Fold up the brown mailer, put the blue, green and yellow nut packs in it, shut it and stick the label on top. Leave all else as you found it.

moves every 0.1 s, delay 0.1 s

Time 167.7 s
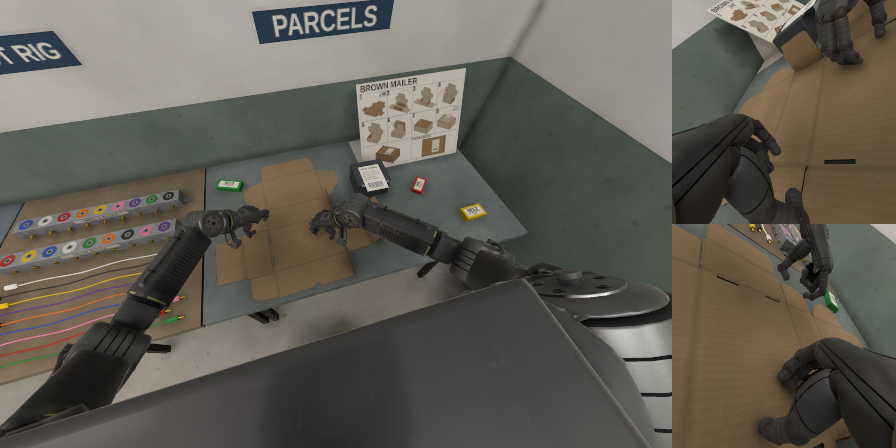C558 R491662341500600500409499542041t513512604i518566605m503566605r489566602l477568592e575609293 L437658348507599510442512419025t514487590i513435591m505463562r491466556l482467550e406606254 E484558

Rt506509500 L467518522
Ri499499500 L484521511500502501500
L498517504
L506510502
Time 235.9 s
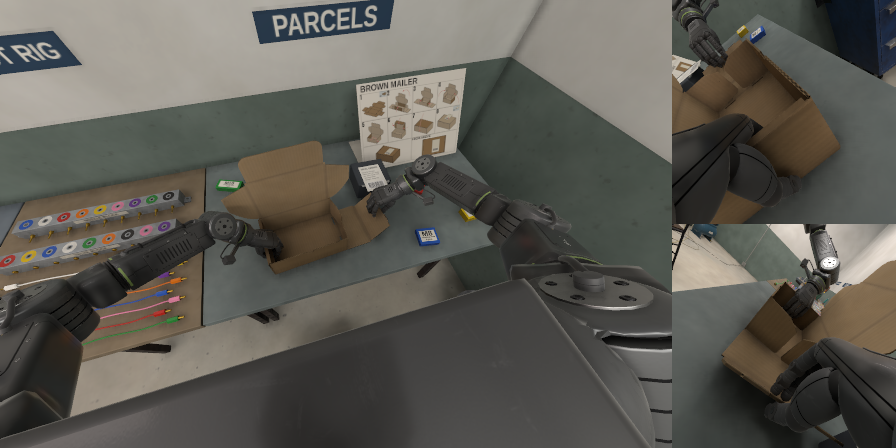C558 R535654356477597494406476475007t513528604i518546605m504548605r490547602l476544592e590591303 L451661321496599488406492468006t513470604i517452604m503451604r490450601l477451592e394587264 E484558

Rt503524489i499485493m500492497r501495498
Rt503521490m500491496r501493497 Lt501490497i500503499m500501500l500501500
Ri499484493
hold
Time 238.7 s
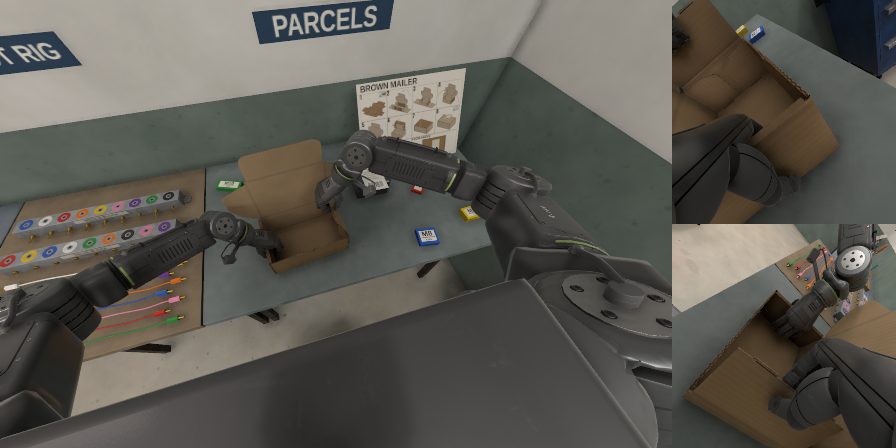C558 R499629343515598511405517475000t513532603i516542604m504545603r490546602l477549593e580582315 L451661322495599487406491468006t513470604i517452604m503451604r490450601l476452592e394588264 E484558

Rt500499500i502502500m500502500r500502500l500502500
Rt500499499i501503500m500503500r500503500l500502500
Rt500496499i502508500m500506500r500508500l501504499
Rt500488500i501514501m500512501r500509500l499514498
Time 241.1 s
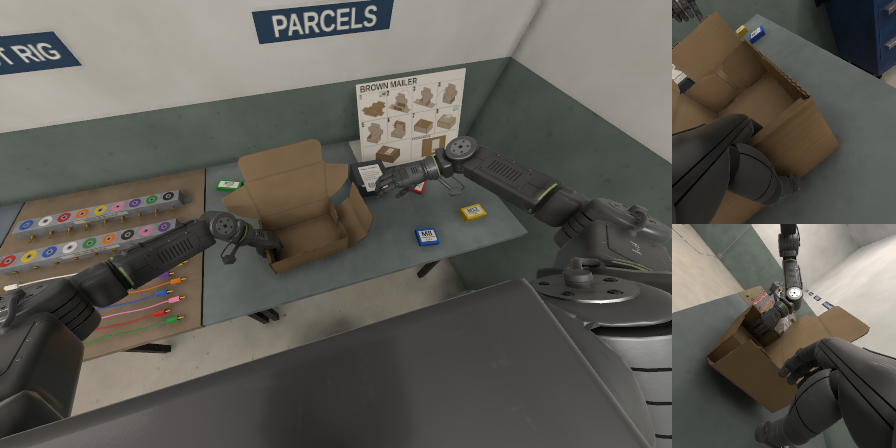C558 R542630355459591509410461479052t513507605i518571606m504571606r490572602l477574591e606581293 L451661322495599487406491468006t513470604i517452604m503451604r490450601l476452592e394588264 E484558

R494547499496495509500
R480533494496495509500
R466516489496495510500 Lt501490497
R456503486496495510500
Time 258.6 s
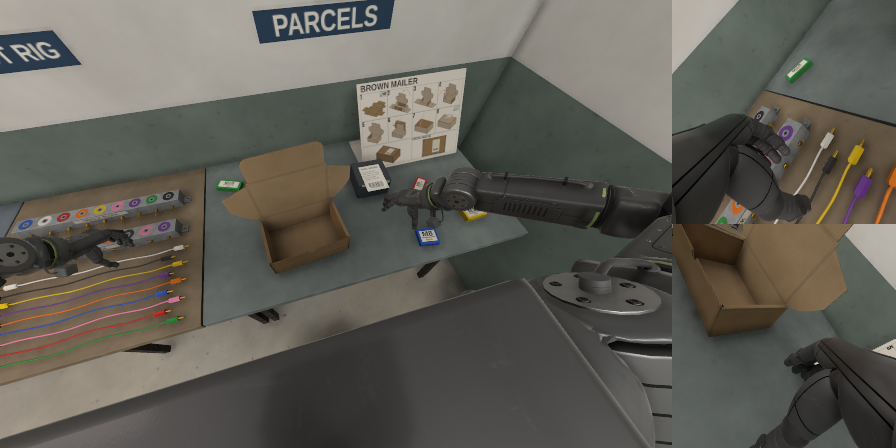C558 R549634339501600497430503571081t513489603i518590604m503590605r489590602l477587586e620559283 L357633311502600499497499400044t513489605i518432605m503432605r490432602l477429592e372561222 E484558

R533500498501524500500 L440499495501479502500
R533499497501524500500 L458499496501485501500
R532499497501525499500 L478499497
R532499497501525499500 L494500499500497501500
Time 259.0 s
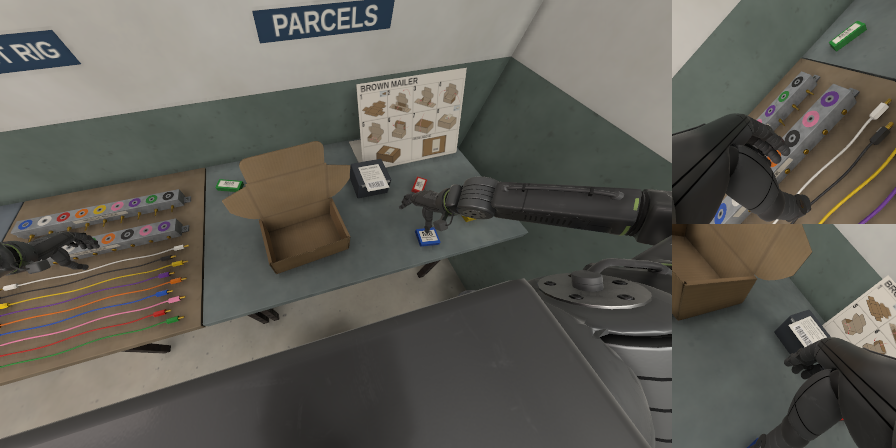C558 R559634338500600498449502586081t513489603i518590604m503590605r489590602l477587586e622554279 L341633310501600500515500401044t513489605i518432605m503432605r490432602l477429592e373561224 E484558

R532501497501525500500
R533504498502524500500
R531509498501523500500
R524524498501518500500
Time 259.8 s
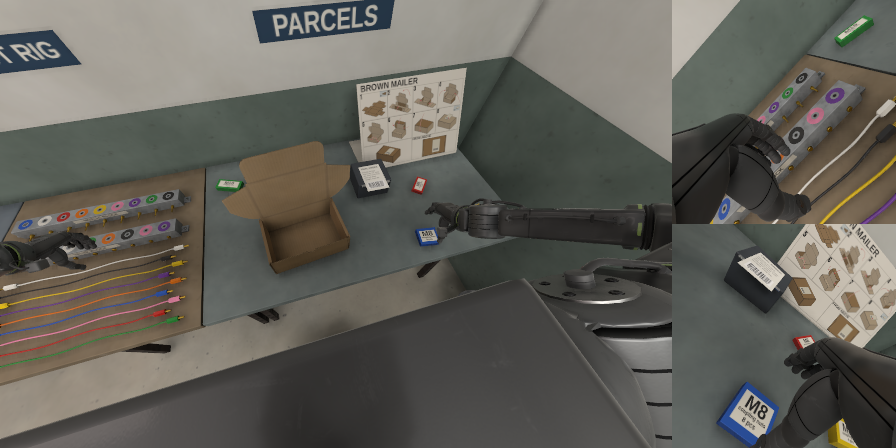C558 R575645337500600500490500599081t513489603i518590604m503590605r489590602l477587586e623553276 L341633310500600500517500401044t513489605i518432605m503432605r490432602l477429592e373561225 E484558

hold
hold
hold
hold
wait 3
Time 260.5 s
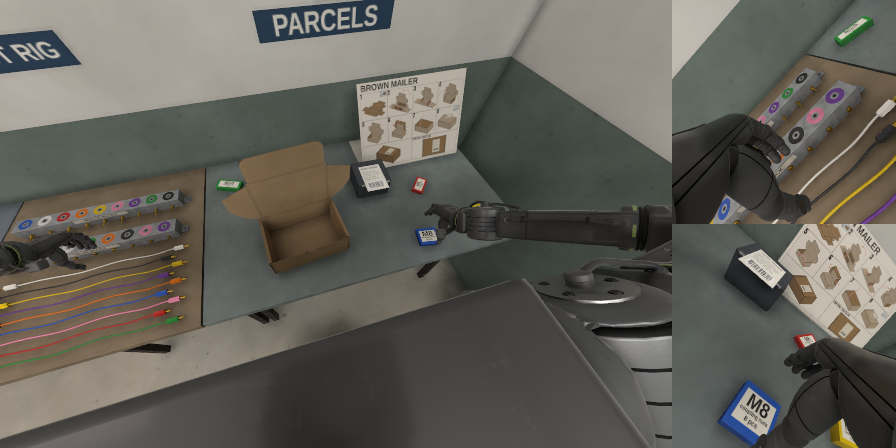C558 R575646337500600500490500600081t513489603i518590604m503590605r489590602l477587586e623554277 L341633310500600500517500401044t513489605i518432605m503432605r490432602l477429592e373561225 E484558

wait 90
R501511500t500507502i500498501m500497500r500498500l500498501
R501523501t500511501i500495501m500495500r500495500l500496502
R501530501t499510501m500495500l500496502
R501530500t499506500i500494500m500495500r500496500l500495502
R501528499t500506500i500494500m500495500r500496500l500495502
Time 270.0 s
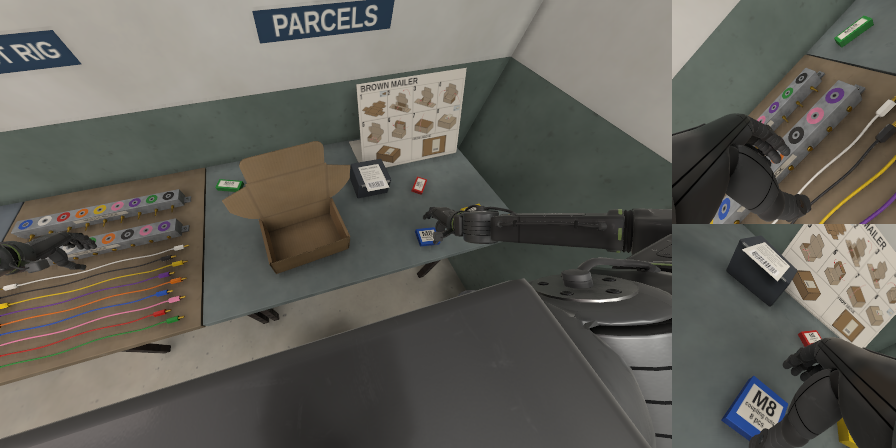C558 R575651338500600500490500600074t513499604i518585605m503585605r489586602l477582589e622558279 L341633310500600500517500401044t513489605i518432605m503432605r490432602l477429592e373561225 E484558

R501526499t500506500i500494500m500495500r500496500l500494502
R501518499t500506500i500494500m500495500r500496500l499495501
Rt500505500i500494500m500495500r500496500l499496500
Rt500501500i500494500m500495500r500495500l499499499
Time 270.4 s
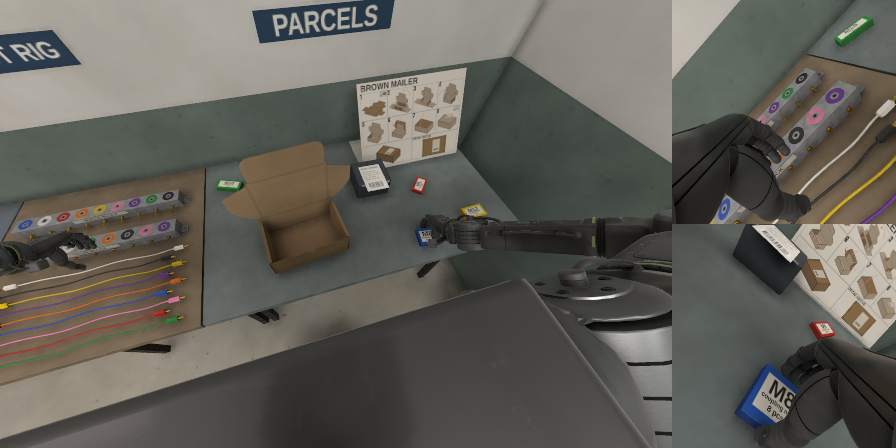C558 R575660338500600500490500600061t513505604i518577605m503579605r490581602l478572593e620564281 L341633310500600500517500401044t513489605i518432605m503432605r490432602l477429592e373561225 E484558

Ri500494500m500495500r500495500l499501499
Ri500499500m500495500r500495500l499503498
Rm500495500r500495500l499503498
Rt500503500i500499500m499500500r500494500l499501498
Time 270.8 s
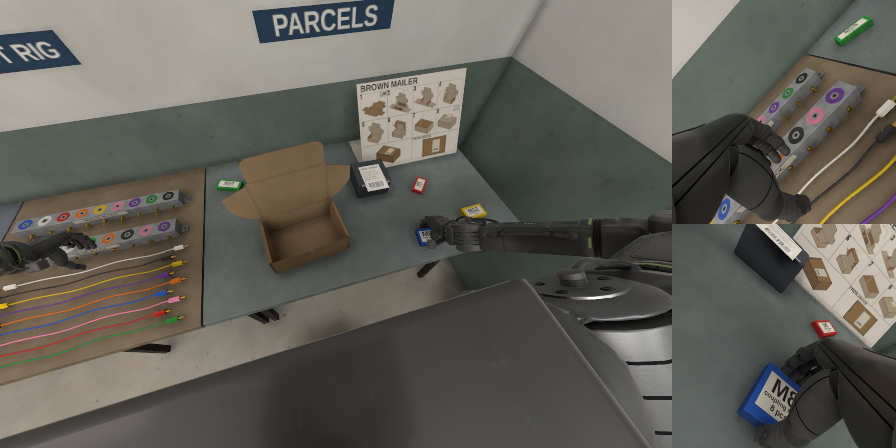C558 R575661338500600500490500599056t513505604i518573605m504574605r490575602l477568594e620564281 L341633310500600500517500401044t513489605i518432605m503432605r490432602l477429592e373561225 E484558

Rt500511500i500494500m500499500r500494500
Rt501520499i500490500m500497500r500498500
Rt501524497i500488499m501494499r500498500
hold
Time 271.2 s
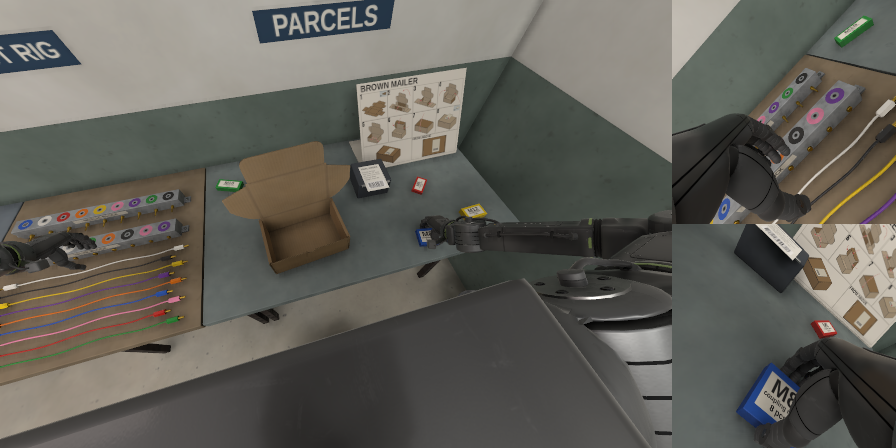C558 R575661338500600500490500600053t513507604i518572605m504573605r489573602l476569592e620564281 L341633310500600500517500401044t513489605i518432605m503432605r490432602l477429592e373561225 E484558

R500500499i500487499m500493499
Rt500522497
hold
R501497499
R501491499
R501478499500499500500
R500462499500497500500
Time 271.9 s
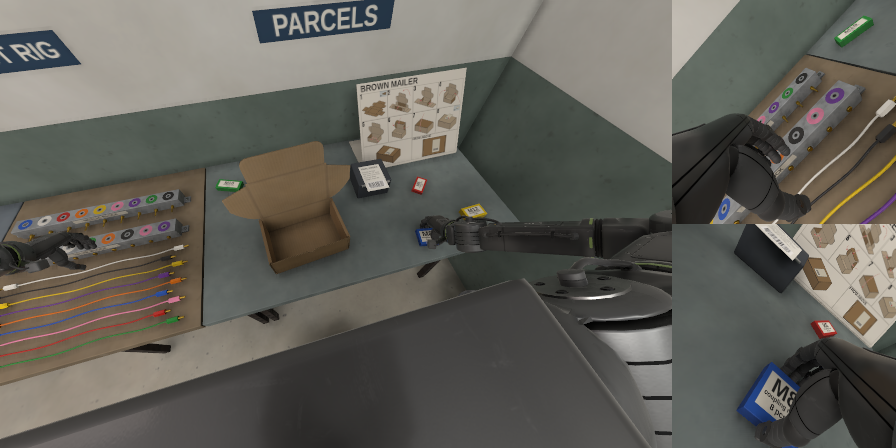C558 R575660338500600500490500600053t513507604i518572605m503573605r489573602l476569592e620564280 L341633310500600500517500401044t513489605i518432605m503432605r490432602l477429592e373561225 E484558

R500449499500496500500
R499443499500495500500
R491446498500493500500
R476453498500490500500
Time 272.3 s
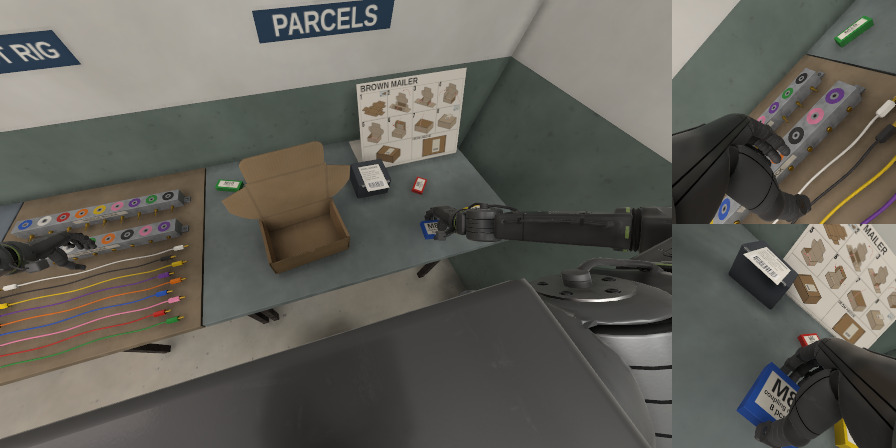C558 R575643338500600500486500599053t513507604i518572605m503573605r489573602l476569592e623551275 L341633310500600500517500401044t513489605i518432605m503432605r490432602l477429592e372561225 E484558

R459466497500487500500
R445480495500484500500
R436492494500483500500
R433498494500483500500
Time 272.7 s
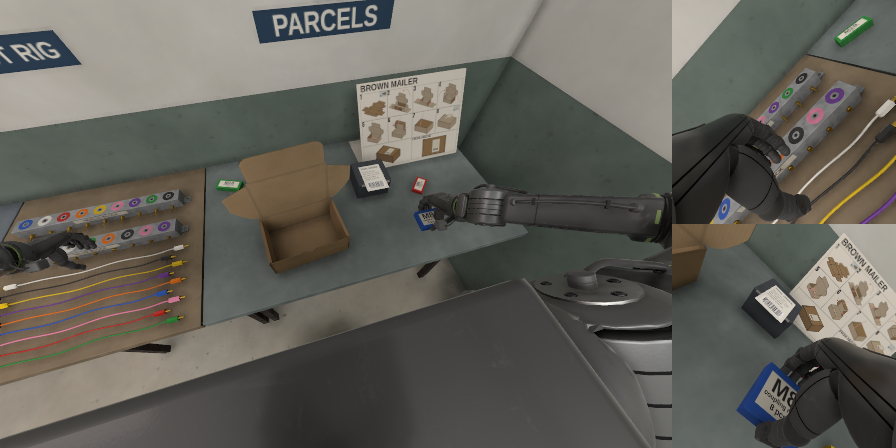C558 R564633337500600500473500596053t513507604i518572605m503573605r489573602l476569592e623551276 L341633310500600500517500401044t513489605i518432605m503432605r490432602l477429592e372561225 E484558

R431499494500483501500e480538533
R432499494500482501500e475537535
R431498494500482501500
R431499493500482500500t499522497i499487499r501497500
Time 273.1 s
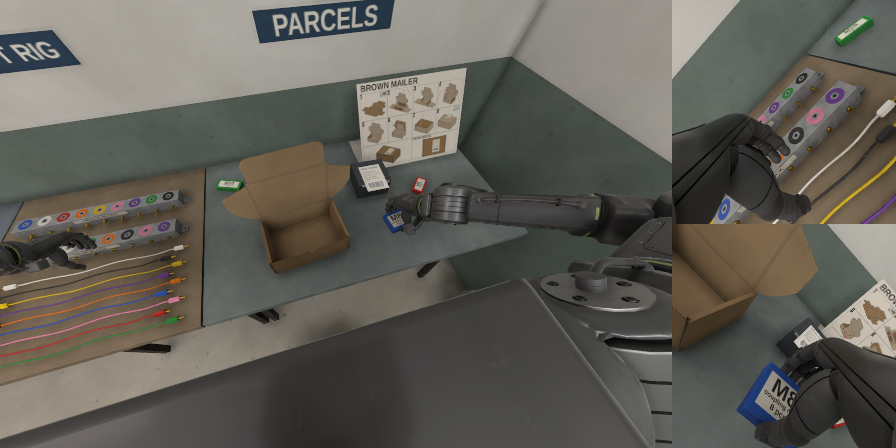C558 R541633336500600500454500589053t513507604i518572605m503573605r489573602l476569592e617564286 L341633310500600500517500401044t513489605i518432605m503432605r490432602l477429592e373561225 E484558

R431499493500483500500
R432499494500483500500
R432498494500483501500
R432498494501482501500
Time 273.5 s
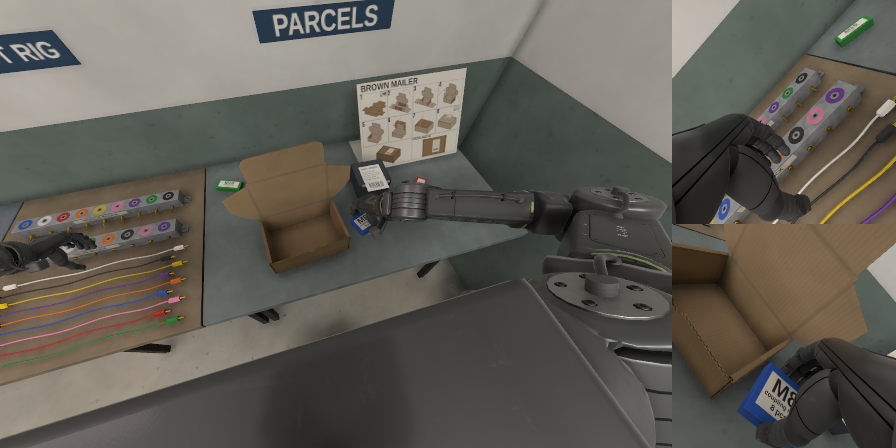C558 R518633334501600499437501578053t512507604i517572605m503573605r490573602l476569592e605577299 L341633310500600500517500401044t513489605i518432605m503432605r490432602l477429592e373561225 E484558

R432498493501482501500e447520531
R432499493501482501500e444515530
R432498494500483501500
R432498494500483501500
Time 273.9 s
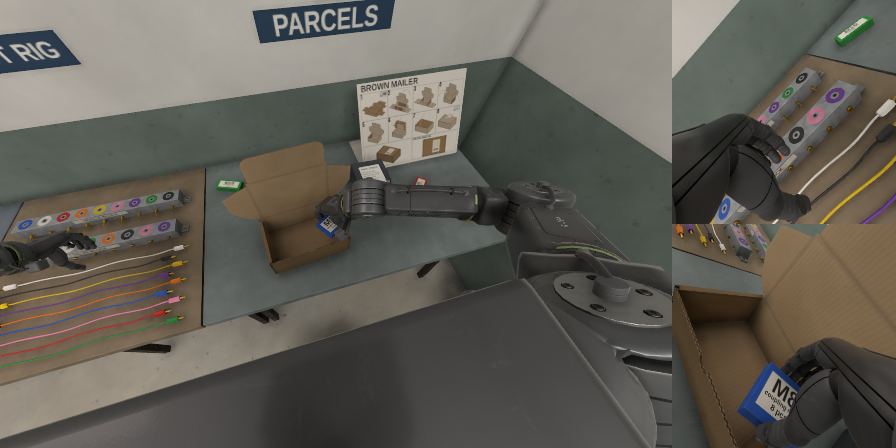C558 R494633332501600500422501563053t512507604i517572605m503573605r490573602l476569592e588584309 L341633310500600500517500401044t513489605i518432605m503432605r490432602l477429592e373561224 E484558

R436503494500484501500
R442511495500485501500
R457525496500489501500
R475539497
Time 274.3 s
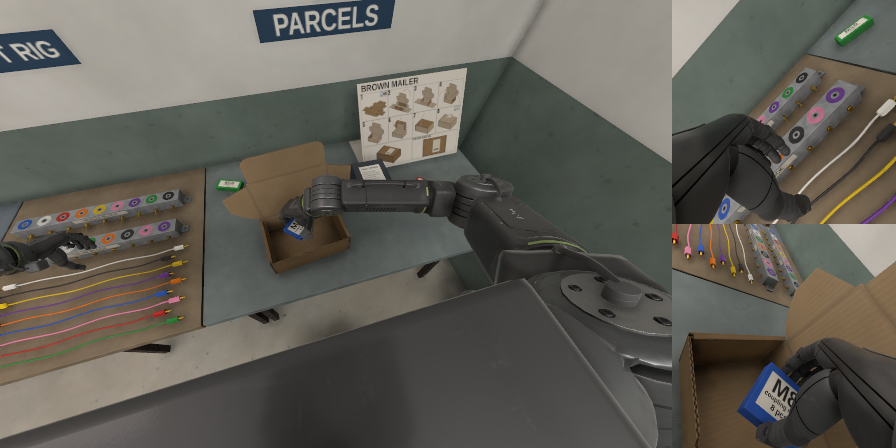C558 R472634331501600500412501547053t512507604i517572605m503573605r490573602l476569592e568588316 L341633310500600500517500401044t513489605i518432605m503432605r490432602l477429592e373561224 E484558

R491550499501497501500
R500556499e491520487
R503551500e493517488
R504539499
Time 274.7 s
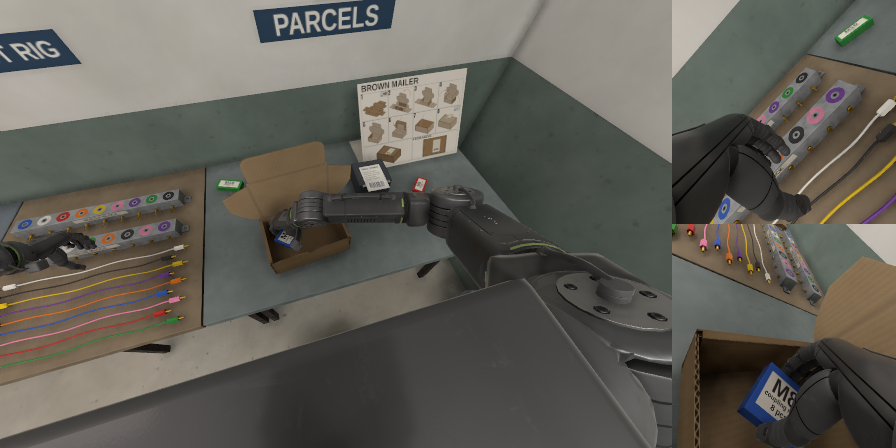C558 R465649330500600500409500541053t512507604i517572605m503573605r490573602l476569592e561594314 L341633310500600500517500401044t513489605i518432605m503432605r490432602l477429592e373561224 E484558

R503525499500501500500
R503512499
hold
hold
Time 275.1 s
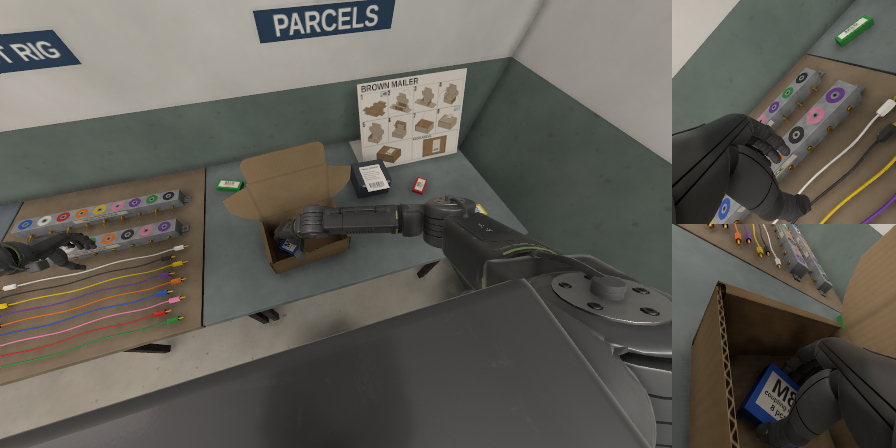C558 R465660330500600500409500541053t512507604i517572605m503573605r490573602l476569592e559598311 L341633310500600500517500401044t513489605i518432605m503432605r490432602l477429592e373561224 E484558

hold
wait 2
R502499499
R503499499
hold
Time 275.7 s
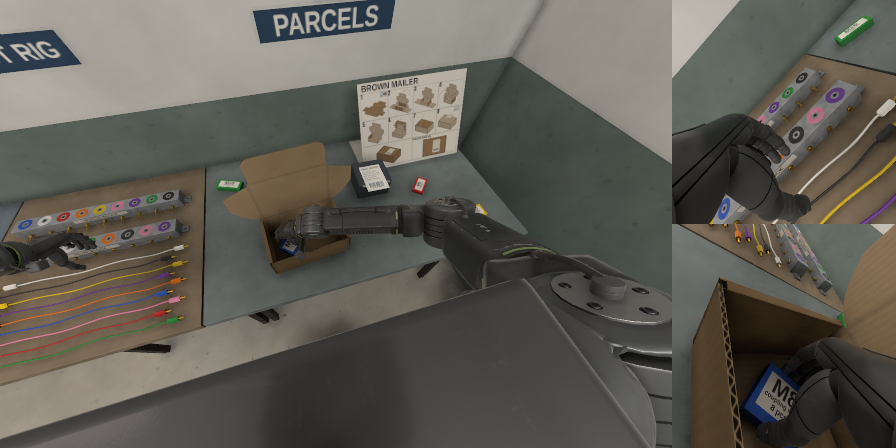C558 R466660330500600500409500542053t512507604i517572605m503573605r490573602l476569592e559598311 L341633310500600500517500401044t513489605i518432605m503432605r490432602l477429592e373561224 E484558

hold
Rt501522497m501494499r499497500
R501499500
hold
Rt500511499i500493500m500497500r500498500
Rt499500500i500499500m499500500r501500500
Rt500499500i500501500m500501500r501501500l500501500
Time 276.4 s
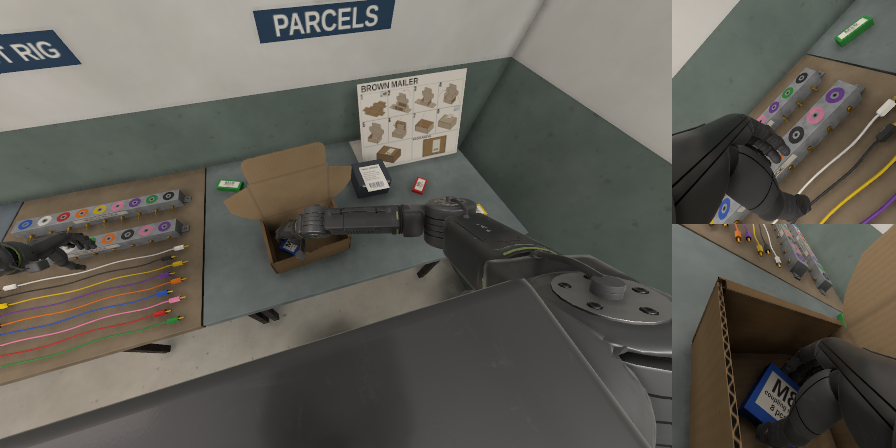C558 R466660331500600500409500542054t512506604i517573605m503573605r489573602l476569592e560598311 L341633310500600500517500401044t513489605i518432605m503432605r490432602l477429592e373561224 E484558

Rt500499500i500502500m500502500r500502500l500502500
R501500499t500499500i500503500m500503500r500503500l500503500
Rt500498500i500503500m500503500r500503500l500503500
Rt500492500i500507500m500508500r500508500l500511498
Rt500487499i500511500m500512500r500512500l500514495
Rt501487499m500512500r500509500l500513494
